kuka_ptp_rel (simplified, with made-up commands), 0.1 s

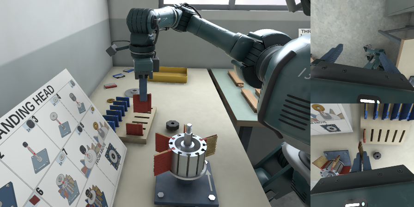R joints 116 41 -100 104 -70 93 -118, 435 -167 172, 0 -1 -100, -1 -100 1, 6. L joints 140 25 66 116 50 70 94, -4 561 175, -1 0 -100, 84 -54 -1, 110. Torso joints 283. Base. Camera 472 428 449, -11 -88 -45, -99 12 0

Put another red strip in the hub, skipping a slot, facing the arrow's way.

R: PTP_REL {A1 -0.23, A2 -3.92, A3 1.71, A4 -1.22, A5 1.04, A6 0.14, A7 -4.37}
R: GRIP(0.0)
L: PTP_REL {A1 -0.01, A2 0.04, A3 0.10, A4 0.10, A5 0.09, A6 -0.15, A7 -0.06}
SET_torso({t1 1.0})
